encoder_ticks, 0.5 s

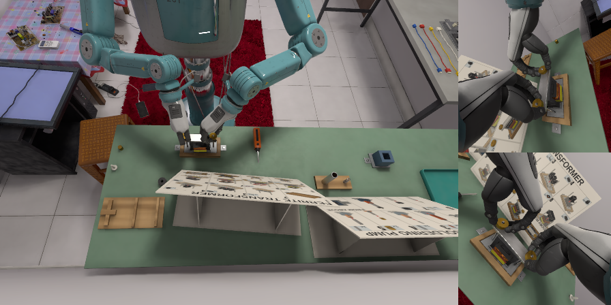R joints 45 13 -57 99 13 -85 50, 495 -16 901, 0 1 -100, 98 18 0, 16, tips 15 31 124, 23 63 125, 6 62 124. L joints 54 33 -62 98 56 -60 1, 495 80 901, 0 1 -100, -60 80 1, 17, tips 16 -31 124, 23 -62 125, 6 -63 125. Torso joints 349. Base. Camera 868 86 1558, -42 6 -90, 3 100 6
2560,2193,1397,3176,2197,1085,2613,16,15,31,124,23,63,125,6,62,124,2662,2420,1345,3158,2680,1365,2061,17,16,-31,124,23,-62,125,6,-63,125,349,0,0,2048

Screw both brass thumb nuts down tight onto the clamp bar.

2550,2029,1416,3049,1974,841,2927,1,17,45,120,23,57,124,6,56,123,2749,2359,1324,2935,3050,1276,1441,2,16,-45,120,23,-57,124,6,-57,123,349,0,0,2048
